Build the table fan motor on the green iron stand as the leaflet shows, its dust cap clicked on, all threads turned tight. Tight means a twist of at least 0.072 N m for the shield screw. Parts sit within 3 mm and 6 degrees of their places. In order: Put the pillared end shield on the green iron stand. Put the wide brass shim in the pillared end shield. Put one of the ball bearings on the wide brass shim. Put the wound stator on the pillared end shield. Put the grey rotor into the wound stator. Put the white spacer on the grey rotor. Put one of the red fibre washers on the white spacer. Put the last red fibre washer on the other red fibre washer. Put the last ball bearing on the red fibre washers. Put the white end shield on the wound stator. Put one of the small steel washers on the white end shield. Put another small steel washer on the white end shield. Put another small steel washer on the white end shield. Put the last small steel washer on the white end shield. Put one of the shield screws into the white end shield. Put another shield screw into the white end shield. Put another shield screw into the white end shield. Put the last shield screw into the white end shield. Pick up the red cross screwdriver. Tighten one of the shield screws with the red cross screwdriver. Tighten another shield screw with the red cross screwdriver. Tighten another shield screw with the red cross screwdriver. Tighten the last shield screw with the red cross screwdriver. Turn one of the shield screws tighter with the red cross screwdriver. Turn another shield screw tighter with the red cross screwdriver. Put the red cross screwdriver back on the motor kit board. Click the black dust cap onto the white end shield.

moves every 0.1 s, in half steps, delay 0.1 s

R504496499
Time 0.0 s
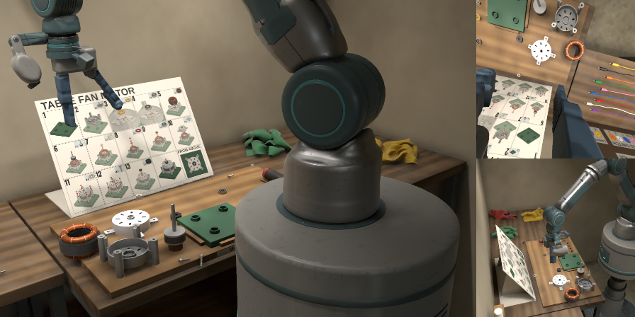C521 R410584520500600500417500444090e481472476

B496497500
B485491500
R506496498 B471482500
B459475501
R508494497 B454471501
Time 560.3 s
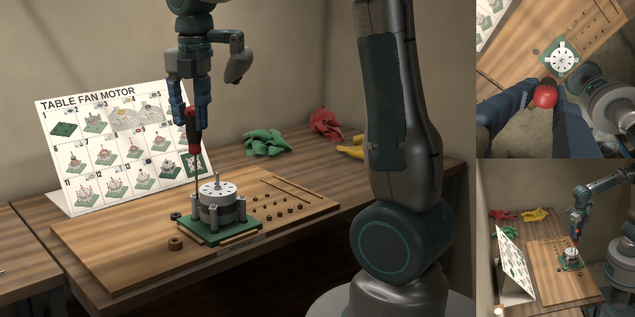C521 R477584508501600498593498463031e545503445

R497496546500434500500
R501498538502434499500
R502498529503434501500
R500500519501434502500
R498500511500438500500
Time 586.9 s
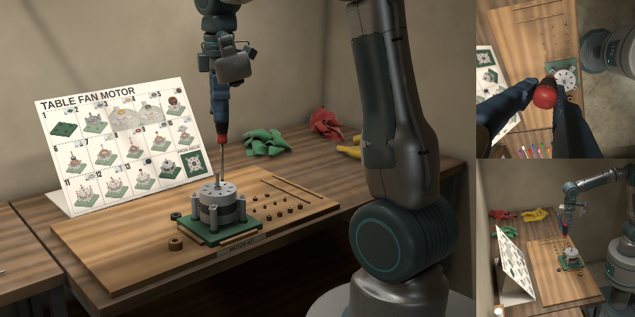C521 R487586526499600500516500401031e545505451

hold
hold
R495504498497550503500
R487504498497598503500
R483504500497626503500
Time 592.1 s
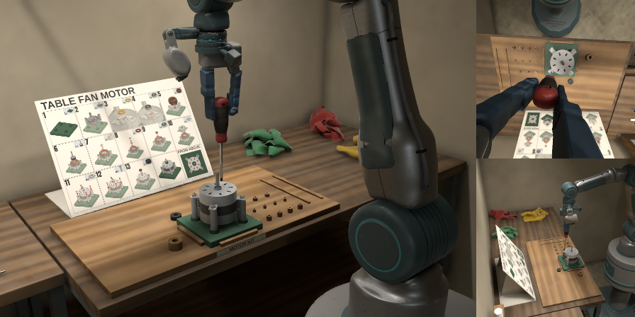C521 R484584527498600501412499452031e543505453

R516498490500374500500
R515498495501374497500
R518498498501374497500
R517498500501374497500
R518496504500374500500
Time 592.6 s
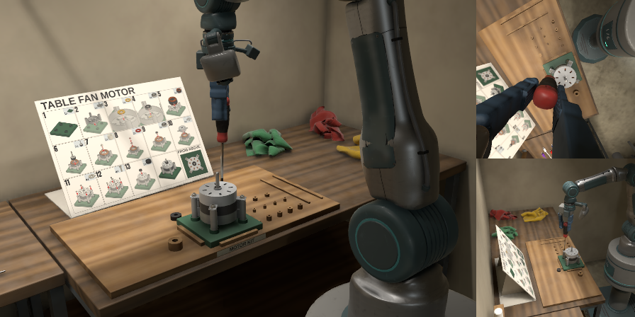C521 R487585526499600499503499400031e545505451

R515496507500374500500
R512498510502374499500
R508498512502374499500
R507498513502374499500
R503496514502374499500
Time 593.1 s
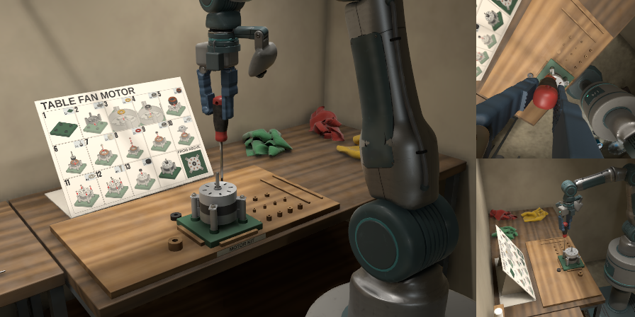C521 R490584529500600498595499467031e545505453

R499498515502374499500
R498498511502400499500
R499498504500448500500
R500496500501484502500
hold
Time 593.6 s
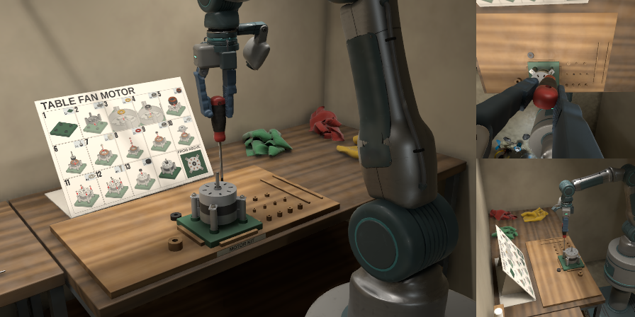C521 R490585531501600499594499533031e544506455

hold
hold
R501496497500500500500
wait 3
R502498499
R504500499
R504502499
R502504499
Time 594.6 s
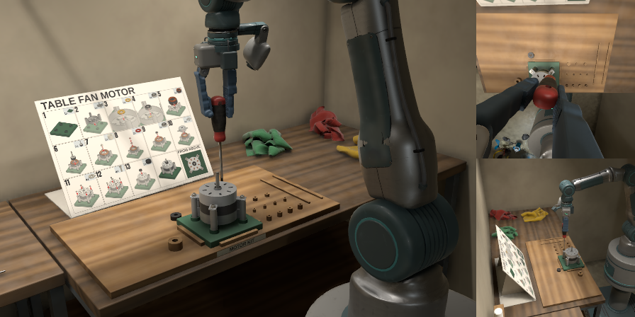C521 R490585531501600499594499534031e544506455

R502506499
R501510497500508500500
R503508490500548500500
R503508484500594500500
R501508480498620501500
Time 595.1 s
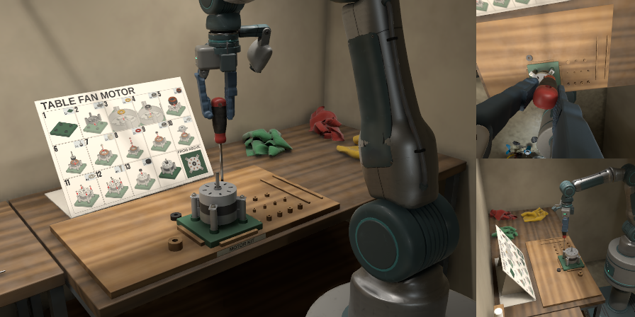C521 R491586531501600499599499514031e544505455

R497508480498626501500
R493508481496628501500
R489508483496620501500
R493508487496580501500
hold
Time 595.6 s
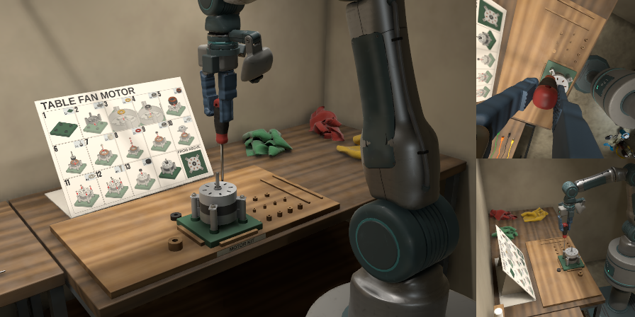C521 R489586527500600499561500421031e545505452

R501506496498506501500
hold
hold
R495506493498550501500
R488506491496598501500
R485506493496624501500
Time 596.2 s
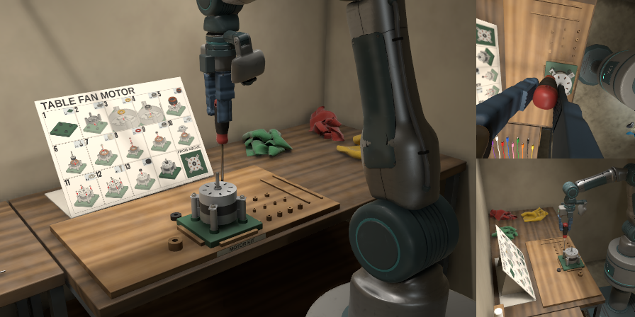C521 R488586526499600500538500407031e545505451

R484506497497618503500
R490506497499580503500
hold
R499506496499508503500
hold
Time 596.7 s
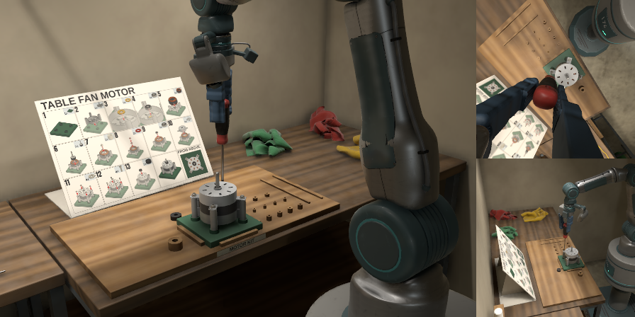C521 R486586526499600501472500404031e544505452

hold
R494506500499550503500
R489506504499598503500
R488506508499626503500
R491506510499620504500
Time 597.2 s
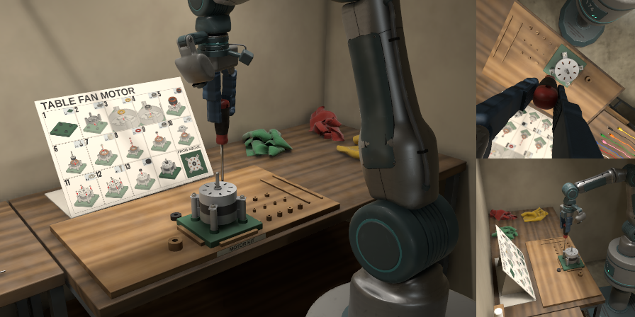C521 R484586527500600501435501424031e543505452

R494506506499580504500
R499506503499536504500
hold
R499506498
R499506498501502502500
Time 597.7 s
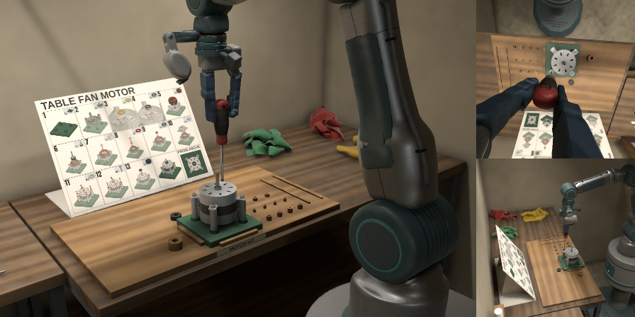C521 R484586528499600501408500460031e542506454

hold
hold
R499506504501552502500
R497506510501592502500
R499506509501578502500
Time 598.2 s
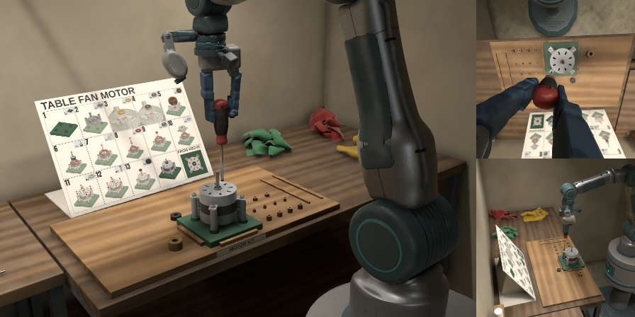C521 R483586529500600501402500480031e542506454

R501506504501536502500
R502506499501510504500
hold
hold
R502506506501552502500
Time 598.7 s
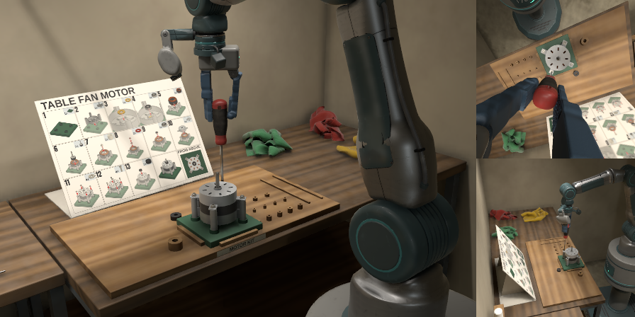C521 R483586530500600501400500503031e541506455

R502506512501592502500
R503506509501580502500
hold
hold
R502506499
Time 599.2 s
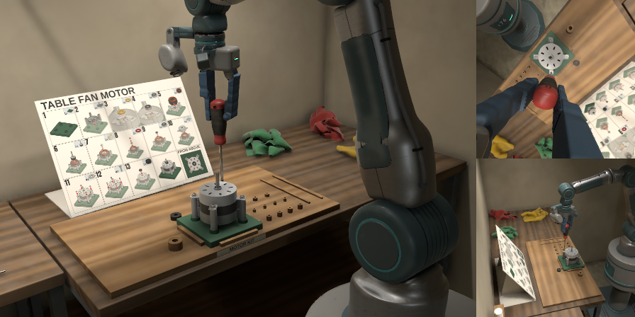C521 R483586531500600501410500545031e541506456

hold
R502506499501502502500
R501506497501494502500
R504498499501490502500
R506484500
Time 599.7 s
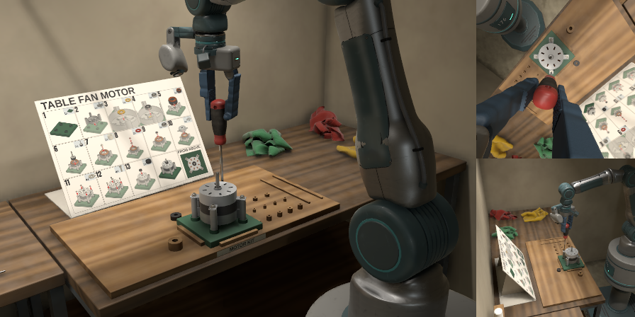C521 R483586531500600501409500542031e541506456

R524478506499486503500
R555486516496470501500
R582506526490454501500
R595522534487446500500
R600532536487444500500
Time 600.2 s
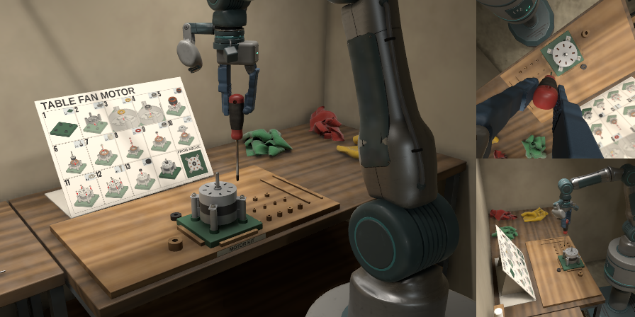C521 R497586536498600495401499514031e545506458

R601536534489444498500
R601536534489444498500
R599538534490444495500
R597540533489444493500
R594542532491446493500
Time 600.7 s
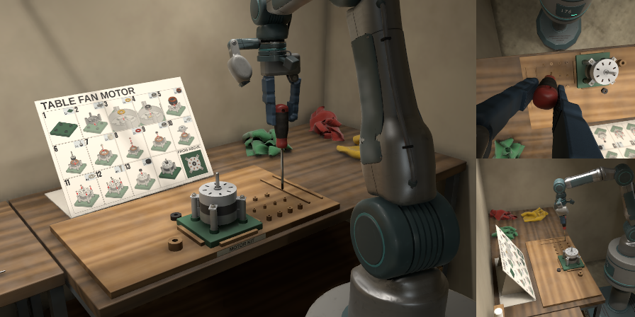C521 R520595545503599486404499471031e548508465

R580540529492454494500
R561538521494466494500
R536530512498478494500
R516526503
R501518502
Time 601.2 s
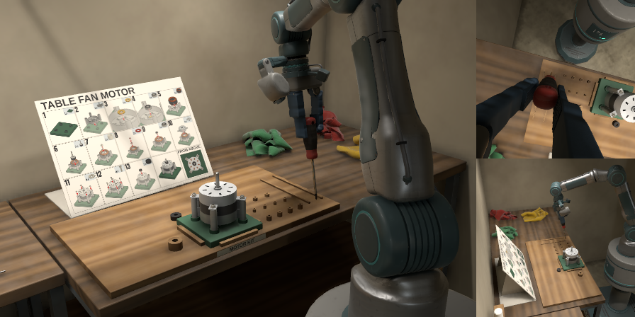C521 R536605551512598483418500443031e550511474

R493510505
R488506513503500501500
R482510521504500505500
R475514530506500506500
R469522539506500506500
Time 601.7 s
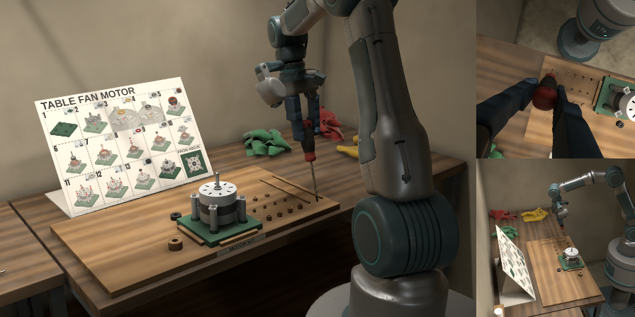C521 R534607554512598484418500442031e549513477

R466530546508500506500
R463536550508500506500
R463544550509500507500
R466548546509500507500
R468554541509500507500
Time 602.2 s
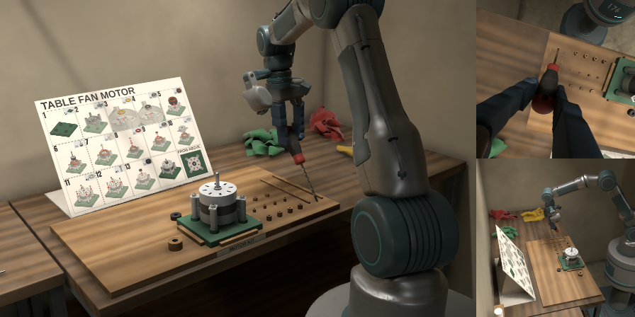C521 R524616567508599489419500442032e544520488

R471558538509500507500
R474560533511502507500
R477560530511502507500
R481560524508500506500
R483558519506500506500
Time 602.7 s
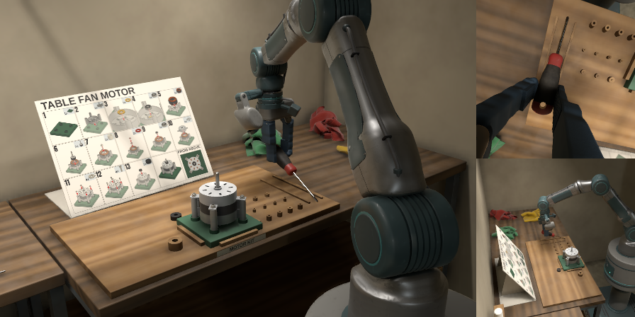C521 R518630575504600495418500442032e541526494

R488552513506500506500
R492542507508500506500
R495532504
R496524501505502502500
R498518501
